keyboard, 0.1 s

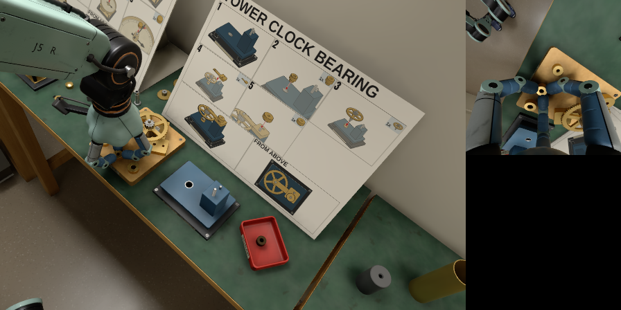R -113 594 384, 0 100 0, 62 0 79, 13, tips 0 -17 130, 11 7 132, -11 6 131. Base. Camera 612, 16 81 56, 98 -19 0

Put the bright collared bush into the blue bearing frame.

> r1 x13
